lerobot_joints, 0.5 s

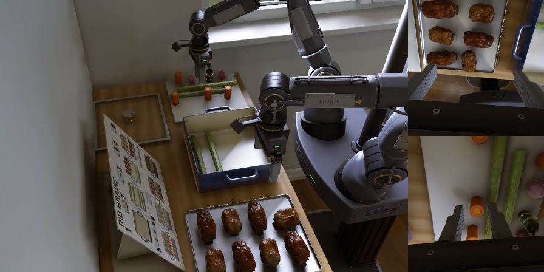R joints 25 24 1 87 -21 62 -22, 452 -434 989, 0 1 -100, 12 -99 -1, 33. L joints -16 11 2 94 -20 83 22, 408 180 1142, 0 0 -100, 0 -100 0, 110. Torso joints 537. Base. Camera 729 889 1946, -16 -71 -68, -98 22 0
{"right_j1.pos": 25.2, "right_j2.pos": 23.9, "right_j3.pos": 1.3, "right_j4.pos": 86.9, "right_j5.pos": -21.0, "right_j6.pos": 62.4, "right_j7.pos": -22.3, "right_grip.pos": 30, "left_j1.pos": -16.5, "left_j2.pos": 10.7, "left_j3.pos": 2.3, "left_j4.pos": 93.8, "left_j5.pos": -19.5, "left_j6.pos": 82.6, "left_j7.pos": 22.5, "left_grip.pos": 100, "t1.pos": 537.0, "forward.pos": 0.0, "left.pos": 0.0, "turn_left.pos": 0.0}

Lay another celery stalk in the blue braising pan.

{"right_j1.pos": 29.3, "right_j2.pos": 29.2, "right_j3.pos": -1.5, "right_j4.pos": 85.1, "right_j5.pos": -19.7, "right_j6.pos": 56.8, "right_j7.pos": -19.5, "right_grip.pos": 30, "left_j1.pos": -16.5, "left_j2.pos": 10.7, "left_j3.pos": 2.3, "left_j4.pos": 93.9, "left_j5.pos": -19.6, "left_j6.pos": 82.7, "left_j7.pos": 22.5, "left_grip.pos": 100, "t1.pos": 537.0, "forward.pos": 0.3, "left.pos": 0.2, "turn_left.pos": 0.0}
